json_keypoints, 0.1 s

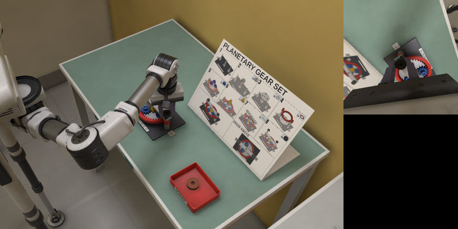R 675 -137 955, 0 -1 -100, -97 22 0, 28. Base. Camera 311 -909 1932, 29 59 -76, 90 -44 0
{"arm": {"points": [675.4, -136.7, 1074.8, 699.0, -142.8, 954.8, 651.8, -132.0, 954.7]}, "base": [0.0, 0.0, 0.000]}

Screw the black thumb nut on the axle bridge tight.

{"arm": {"points": [674.2, -137.2, 1073.8, 703.6, -150.2, 953.9, 645.8, -123.9, 953.7]}, "base": [0.1, 0.0, 0.000]}
